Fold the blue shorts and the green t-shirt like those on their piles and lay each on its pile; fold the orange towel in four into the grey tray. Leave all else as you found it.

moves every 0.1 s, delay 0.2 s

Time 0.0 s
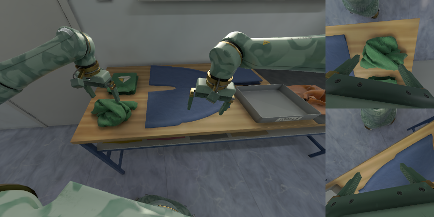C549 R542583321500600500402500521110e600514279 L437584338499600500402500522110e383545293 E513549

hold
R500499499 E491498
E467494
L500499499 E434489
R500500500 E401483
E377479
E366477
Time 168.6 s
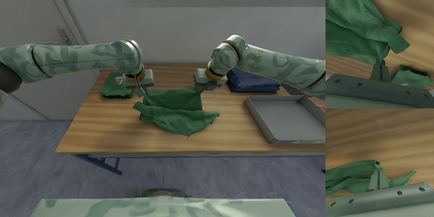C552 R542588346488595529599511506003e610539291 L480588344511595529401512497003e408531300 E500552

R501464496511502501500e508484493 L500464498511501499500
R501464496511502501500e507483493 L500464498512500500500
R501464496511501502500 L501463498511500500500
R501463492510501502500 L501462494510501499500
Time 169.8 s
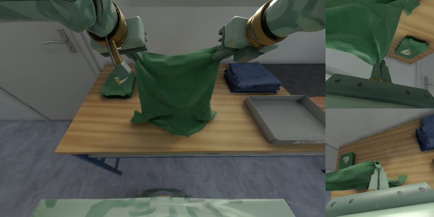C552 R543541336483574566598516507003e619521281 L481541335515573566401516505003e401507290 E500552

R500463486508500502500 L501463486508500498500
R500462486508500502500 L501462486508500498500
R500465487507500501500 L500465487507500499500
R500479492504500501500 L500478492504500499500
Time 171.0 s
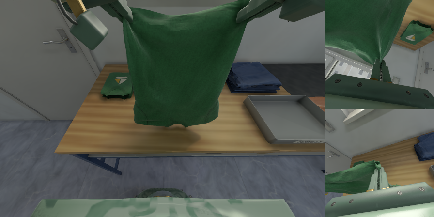C552 R543515327481560578598518510003e620511276 L481515326517559579402518508003e400493281 E500552

R500500499501500500500
hold
hold
hold
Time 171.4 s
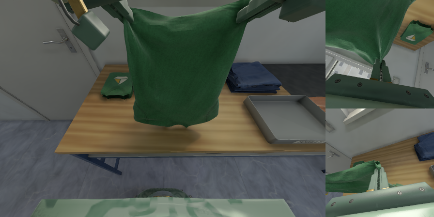C552 R543515327481560578598518510003e620511276 L482516326517559579402518508003e400493281 E500552

E500498
E500486
E500468
E500457
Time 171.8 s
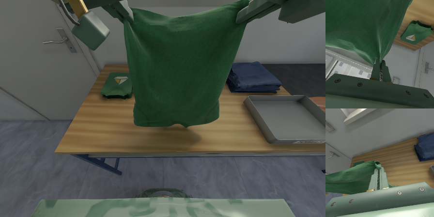C552 R543516327481560578598518510003e620511276 L482516326517559579402518508003e400493281 E500552

E500464
hold
hold
hold
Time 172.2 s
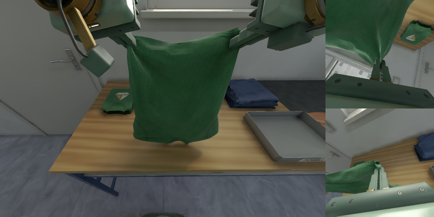C544 R543518325481560578598518510003e620514274 L482518324517559579402518508003e400496279 E500544

hold
hold
hold
hold
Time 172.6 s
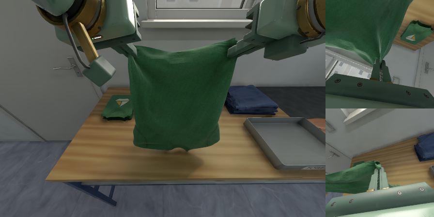C542 R543519324481560578598518510003e620515274 L482519324517559579402518508003e400497279 E500542

hold
hold
hold
B497500500
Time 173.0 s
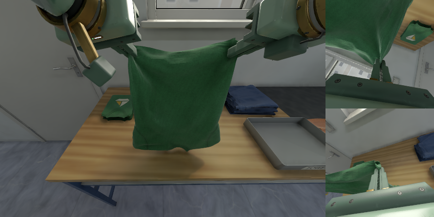C542 R543519324481560578598518510003e620515274 L482519324517559579402518508003e400497279 E500542

B487499500
B472498501
B458498501
B448498501
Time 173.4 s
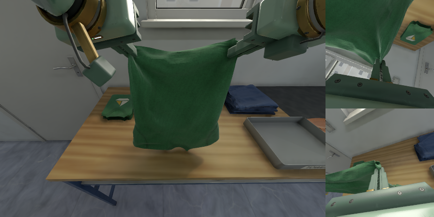C542 R543519324481560578598518510003e620515272 L482519323517560578402518508003e401496278 E500542

R499498496 B442497501
B440497502
B441497501
B446497501
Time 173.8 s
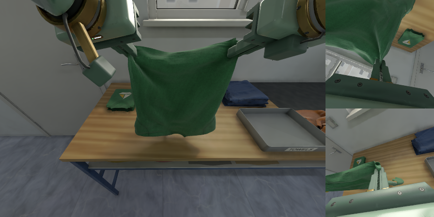C542 R543519324481559578598518510003e620515274 L482519324517559579402518508003e401497279 E500542

B455497501
B467498501
B481499500
hold
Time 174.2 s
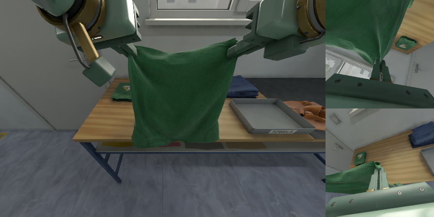C542 R543519324481559578598518511003e620515275 L482519324517559579402518508003e400497280 E500542

hold
hold
hold
hold
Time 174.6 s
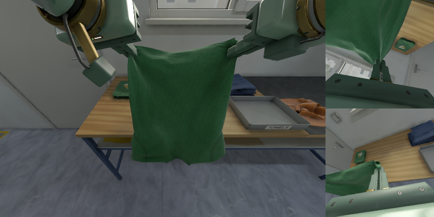C542 R543519324481560578598518510003e620515274 L482519323517559579402518508003e401497279 E500542

hold
hold
hold
R500514500498500499500 L500514500498500500500
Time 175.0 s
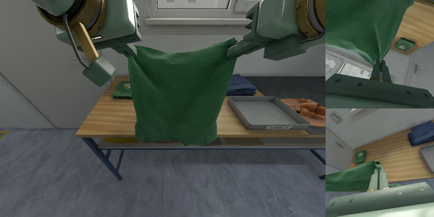C542 R543519324481559578598518510003e620515274 L482519324517559579402518508003e400497279 E500542

R501528500495500499500 L500528501495500501500
R501535502494500499500 L500536502494500501500
R501535502494500499500 L501535502494500501500
R501535501494500499500 L500534501494500502500
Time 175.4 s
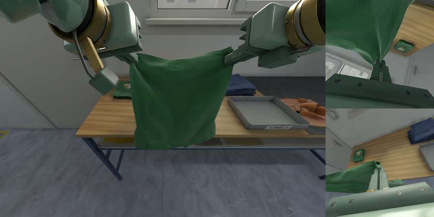C542 R543525325481562576598518510003e621517274 L482525324517562577402518507003e400499281 E500542

R501534501494500499500 L500534501494501502500
R500534501494500498500 L501535501494501501500
R500534501494500498500 L500534502494500501500
R500534501495500499500 L500534502494500501500
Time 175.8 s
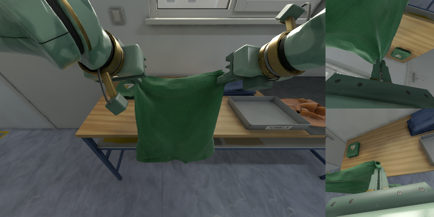C542 R544540326482569570598517508003e622524275 L482540325515569571401516506003e401504285 E500542

R501534501495500499500 L500534501494500501500
R501535501494500498500 L500535501494500501500
R501534501494501498500 L500534501495500501500
R501534501494501499500 L500534501495500501500
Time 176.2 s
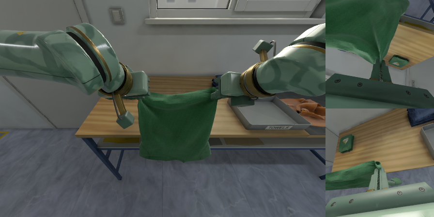C542 R544555326484575564599515507003e622530277 L482555326514575564401515505003e402512289 E500542

R501533502494500499500 L501533502494500502500e503524510
R501530508494500499500e497510504 L501530509494500501500e503524508
R500527516494500499500 L500528516494500501500
R499525519495500499500 L499525519494501501500
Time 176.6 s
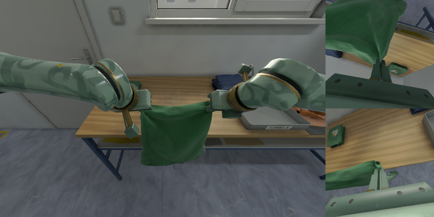C542 R544570327486581557599513505003e622536278 L482570326513581558401513503003e403520293 E500542

R500526519495500499500 L499526519494501501500
R500525519494500499500 L500525519494500500500
R500525519494500500500 L500525519494500501500
R500524519494500500500 L500525519495500501500
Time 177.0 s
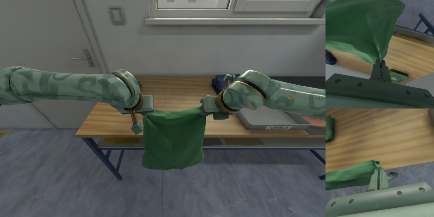C542 R544582335488586550599512504003e619540281 L482582334512586550401512503003e404529295 E500542

R500525519494500499500 L500525519495500501500
R500525519495500499500 L500525519494500500500
R500524520495500499500 L500524519494501500500
R500518523496500500500 L500519522496501500500
